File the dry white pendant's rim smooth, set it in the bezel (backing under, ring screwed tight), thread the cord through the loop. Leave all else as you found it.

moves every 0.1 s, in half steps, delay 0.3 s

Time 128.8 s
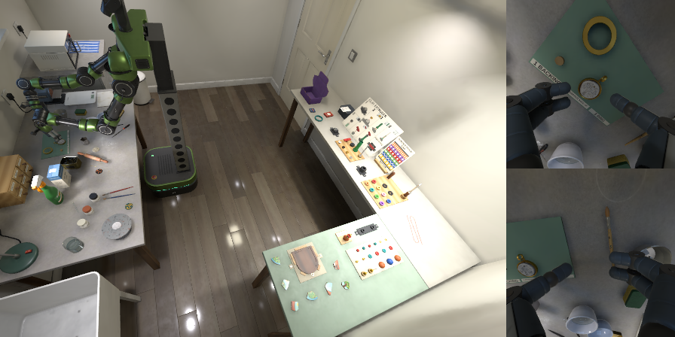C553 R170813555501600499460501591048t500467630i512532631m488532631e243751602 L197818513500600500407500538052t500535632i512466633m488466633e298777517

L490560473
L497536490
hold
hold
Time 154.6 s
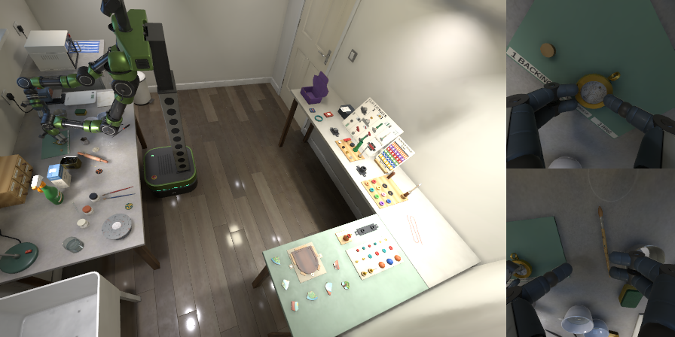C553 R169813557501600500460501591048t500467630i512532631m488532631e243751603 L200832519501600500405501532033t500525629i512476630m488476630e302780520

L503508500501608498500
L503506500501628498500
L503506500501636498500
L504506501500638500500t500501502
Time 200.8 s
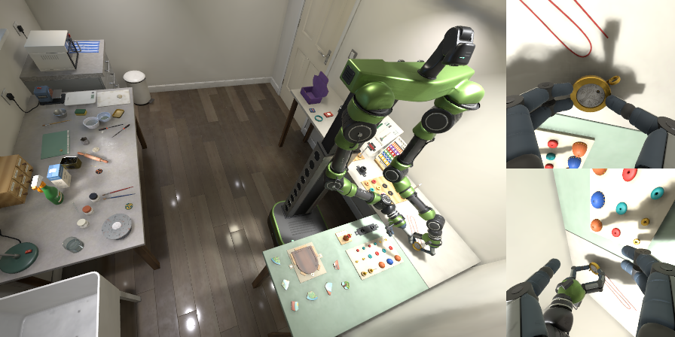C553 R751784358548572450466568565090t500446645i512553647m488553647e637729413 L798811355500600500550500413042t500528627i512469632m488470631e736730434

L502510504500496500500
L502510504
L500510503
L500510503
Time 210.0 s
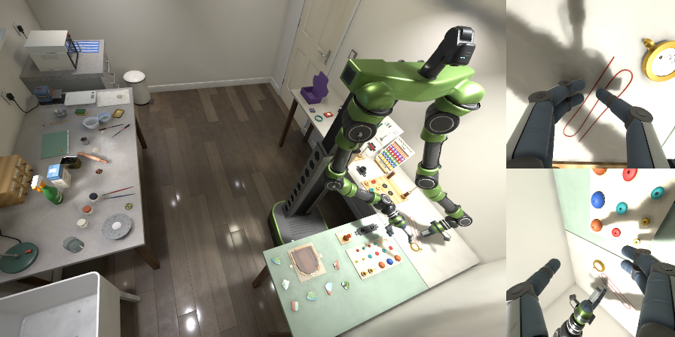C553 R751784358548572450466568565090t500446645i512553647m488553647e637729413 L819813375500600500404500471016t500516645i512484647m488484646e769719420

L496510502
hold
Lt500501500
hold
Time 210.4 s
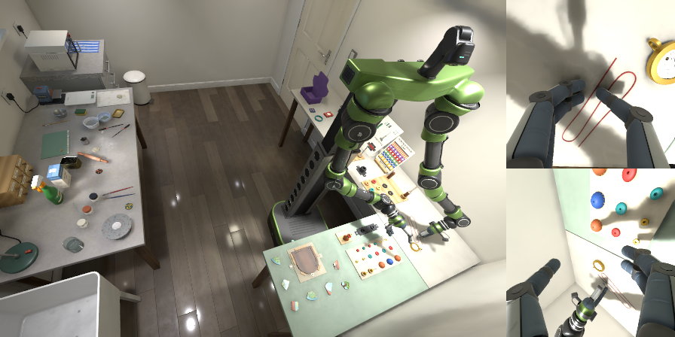C553 R750784358548572450467568565090t500446645i512553647m488553647e637729413 L819815375500600500404500471016t500517645i512484647m488484647e771717419

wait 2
Lt500497501i500503501m500503501
Li500504500m500504500
L496510502t500496500i500505500
Lt500495500i500505500m500505500
Lt500495500i500505500m500505500
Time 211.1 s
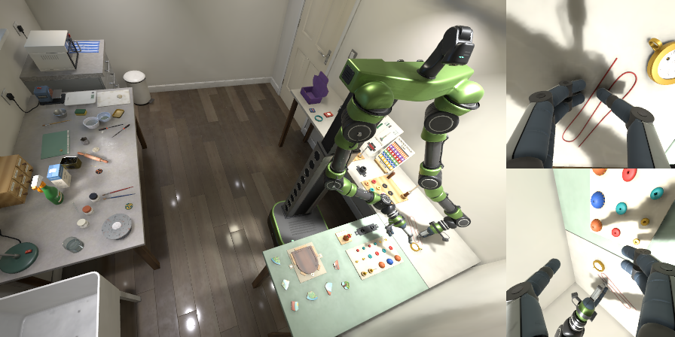C553 R751784358548572450466568565090t500446645i512553647m488553647e638729413 L819815375500600500404500471016t500517645i512485646m488485646e772717418

Li500504500
Lt500496500i500505500m500505500
Lt500496500i500504500m500504500
Lt500496500m500504500
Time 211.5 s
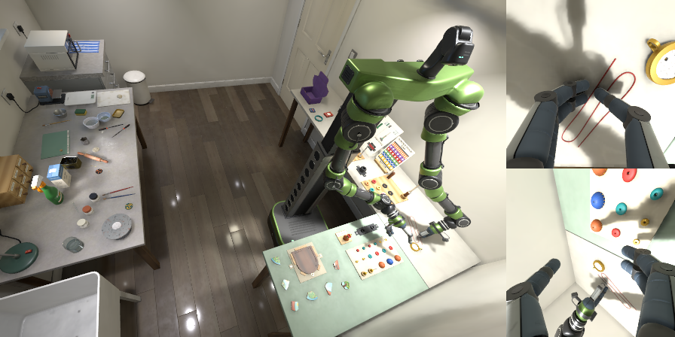C553 R750784358548572450467568565090t500446645i512553647m488553647e637729413 L819815375499600500404499471006t500513645i512490646m488490646e772716418

Lt500496500
Li500504500m500504500
Lt500497501m500504501
Lt500497501i500504501
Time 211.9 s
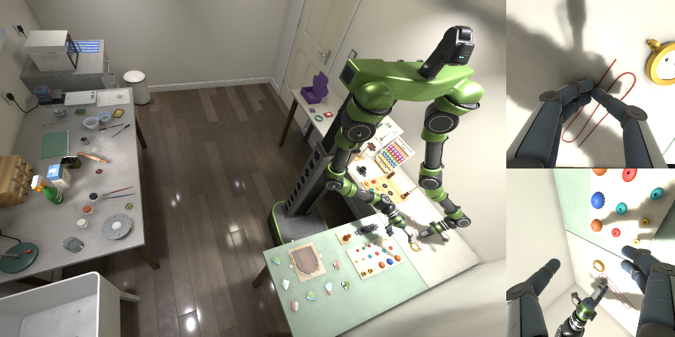C553 R751784358548572450467568565090t500446645i512553647m488553647e637729413 L819815375499600500404499471000t500509645i512495646m488495646e772716418

Lt500496500i500503500m500503500
Lt500494500
Lt500495499i500502499m500502499
Lt500489495i500509496m500509496
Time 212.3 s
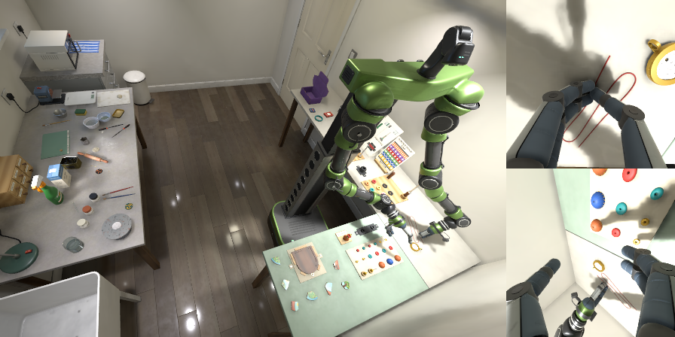C553 R751784358548572450467568565090t500446645i512553647m488553647e637729413 L819815375500600500404499471000t500508646i512497647m488498647e772716418

Lt500480488i500517491m500517491
Lt500474483i500523487m500523487
hold
Lm500520489
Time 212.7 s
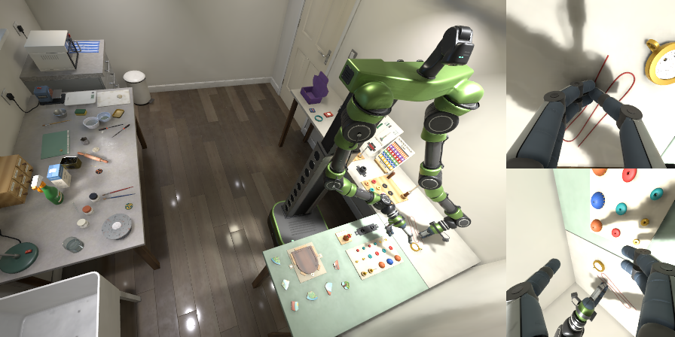C553 R750784358548572450467568565090t500446645i512553647m488553647e637729413 L819815375500600500404499471000t500506646i512498647m488498647e772717418

Lt500478486i500519489
hold
hold
hold
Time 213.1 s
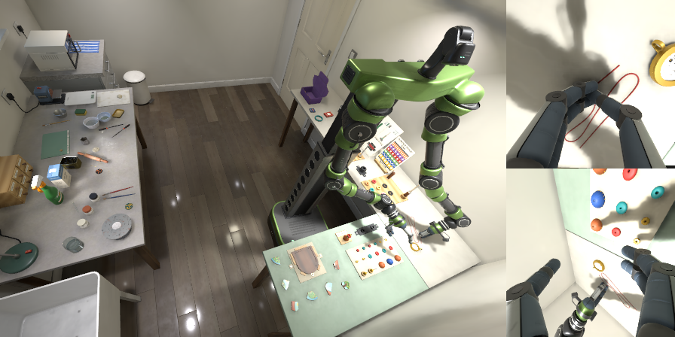C553 R751784358548572450466568565090t500446645i512553647m488553647e637729413 L820815375500600500404500471000t500502643i512502645m488502645e772716418

hold
L492504504
L492498504
L492492504
L493484502
L496476502
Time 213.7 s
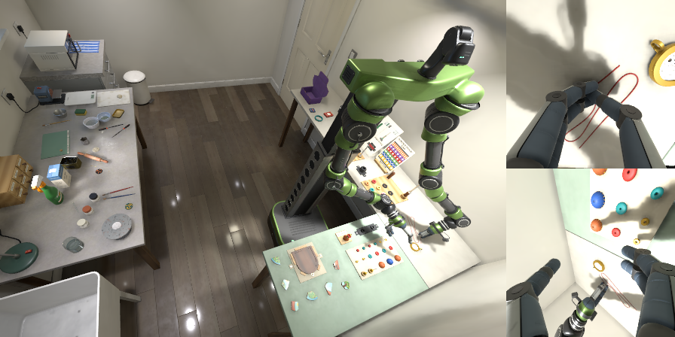C553 R751784358548572450466568565090t500446645i512553647m488553647e637729413 L820815375500600500404500471000t500502643i512502645m488502645e772717418

L496472502
L496472502
L496474502
hold
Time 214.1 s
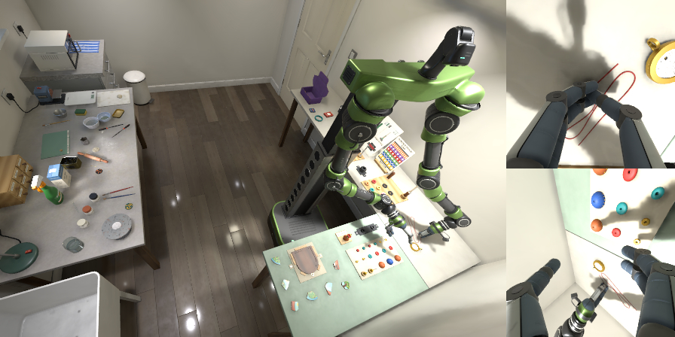C553 R751784358548572450466568565090t500446645i512553647m488553647e637729413 L819814375500600500404500471000t500502643i512502645m488502645e770718419

hold
hold
hold
L495498496
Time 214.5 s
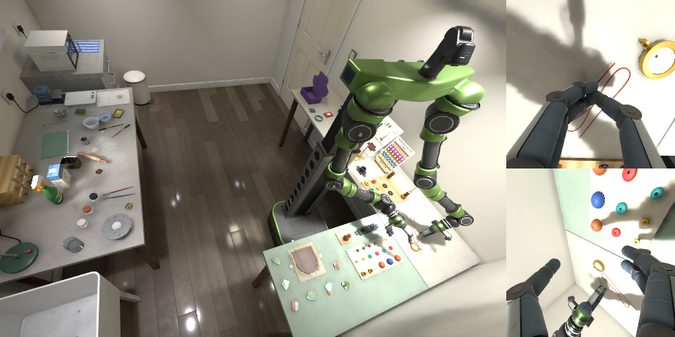C553 R751784358548572450466568565090t500446645i512553647m488553647e637729413 L819810375500600500404500471000t500502643i512502645m488502645e767719421

L490498490
L487498488
L485498486
L485500486
L486500485
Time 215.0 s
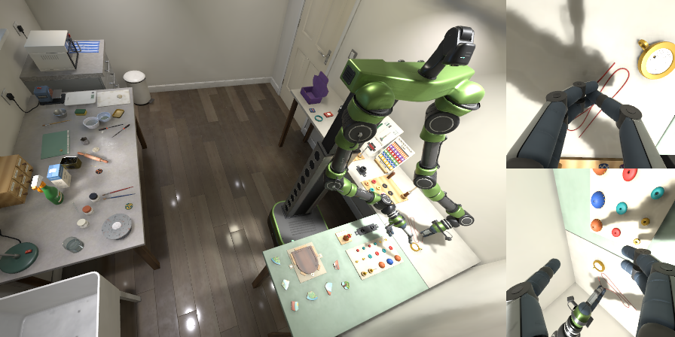C553 R751784358548572450466568565090t500446645i512553647m488553647e637729413 L819810375500600500404500471000t500502643i512502645m488502645e767719421

L486500485
L486498485
L484498485
L484500485
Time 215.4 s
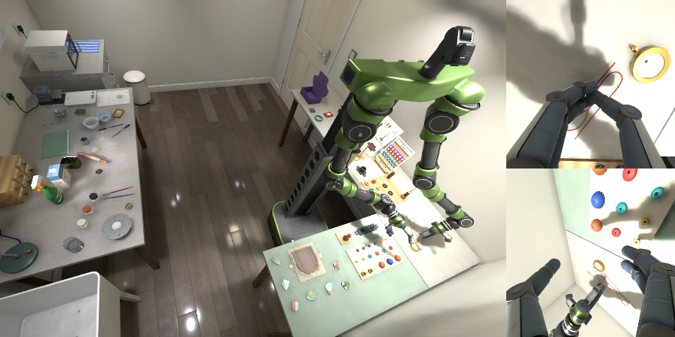C553 R751784358548572450466568565090t500446645i512553647m488553647e637729413 L817810372500600500404500471000t500502643i512502645m488502645e766720420

L486500485
L486500485
L488498483
L489498482
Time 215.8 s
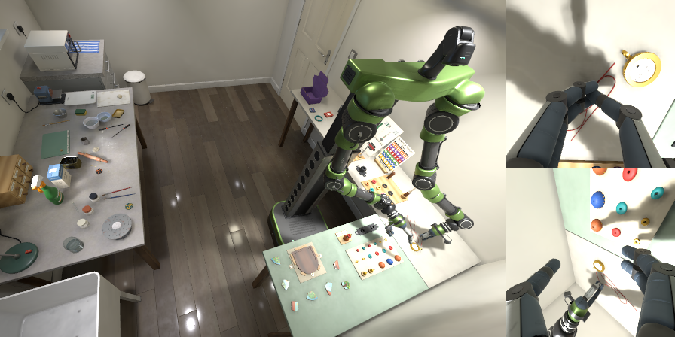C553 R751784358548572450466568565090t500446645i512553647m488553647e637729413 L815810369500600500404500471000t500502643i512502645m488502645e765720419

L490498483
L490500483
L490500483
L490500483
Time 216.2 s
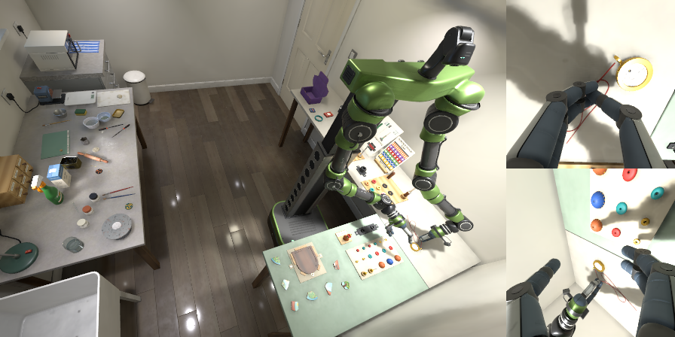C553 R751784358548572450466568565090t500446645i512553647m488553647e637729413 L813810367500600500404500471000t500502643i512502645m488502645e765720418

L490500483
L490500483
L490500483
L490500483
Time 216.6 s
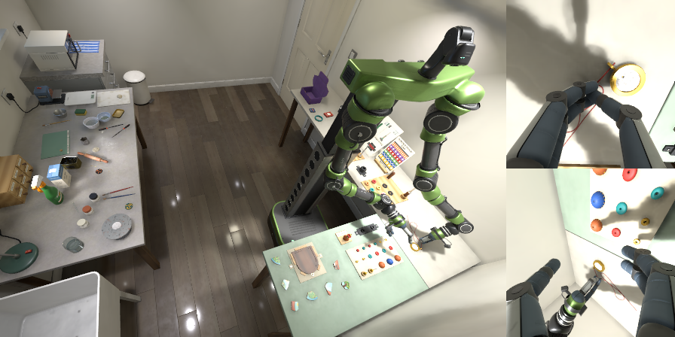C553 R751784358548572450466568565090t500446645i512553647m488553647e637729413 L812811364500600500404500471000t500502643i512502645m488502645e765719416

L489500484
L490500483
L490500483
L490500483
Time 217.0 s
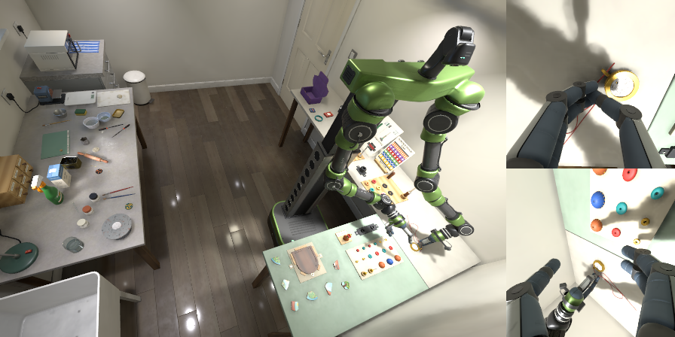C553 R751784358548572450466568565090t500446645i512553647m488553647e637729413 L811811361500600500404500471000t500502643i512502645m488502645e766718414

L490500483
L490498483
L491498488
hold
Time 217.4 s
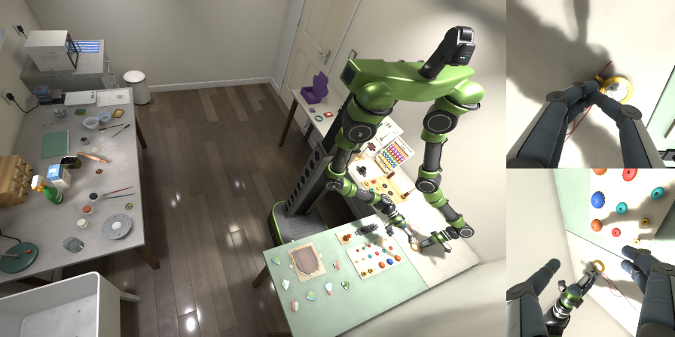C553 R751784358548572450466568565090t500446645i512553647m488553647e637729413 L809811358500600500404500471000t500502643i512502645m488502645e766717412

hold
hold
hold
Lt500481488i500515491m500515491
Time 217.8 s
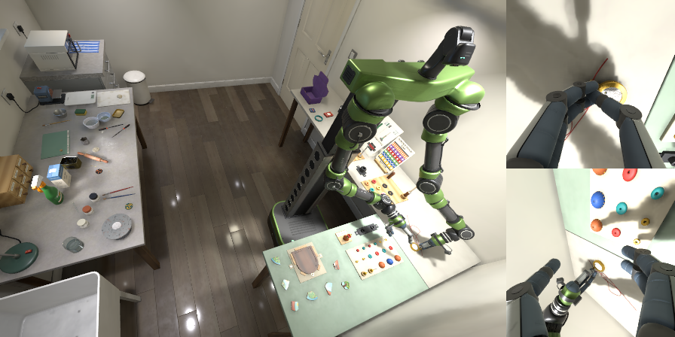C553 R751784358548572450466568565090t500446645i512553647m488553647e637729413 L808811355500600500404500471000t500502643i512502645m488502645e767717411

Lt500493495i500503496m500503496
Lt500508501i500488501m500488501
Lt500514502i500485501m500486501
Li500486502m500486502
Li500491501m500491501
hold
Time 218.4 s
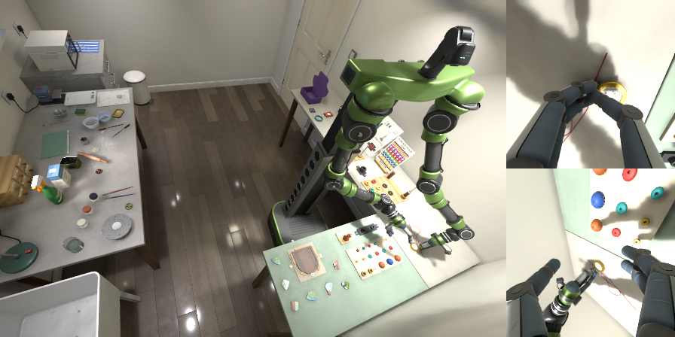C553 R751784358548572450466568565090t500446645i512553647m488553647e637729413 L808811355500600500404500471000t500503643i512499645m488499645e767717411

Lm500498500
hold
L497494500
L497490500
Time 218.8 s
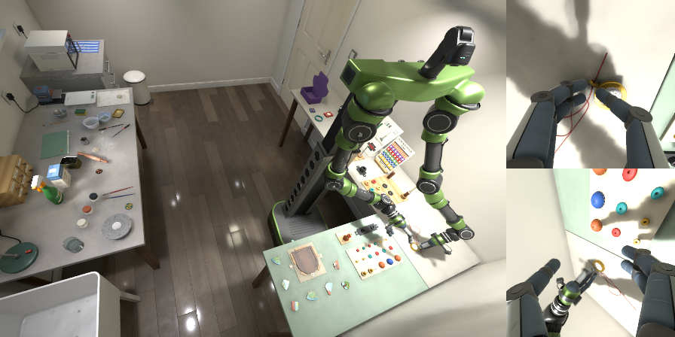C553 R751784358548572450466568565090t500446645i512553647m488553647e637729413 L808811355500600500404500471014t500516645i512485647m488486647e767717411

L497486500
L498486503
hold
hold
hold
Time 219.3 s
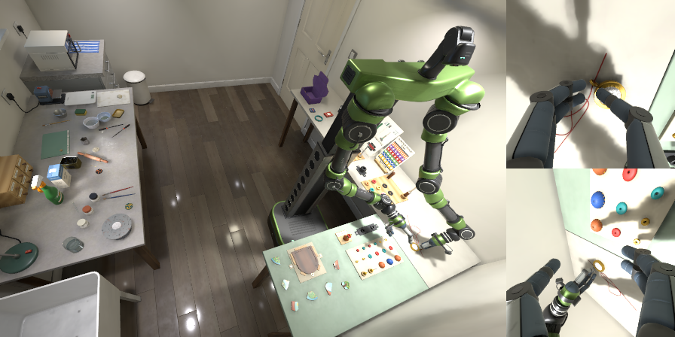C553 R751784358548572450466568565090t500446645i512553647m488553647e637729413 L808811355500600500404500471014t500516645i512485647m488485647e766717411

hold
L498484496t500505500i500495500m500495500
L498474489
L498470479498496499500
L497476470498492499500
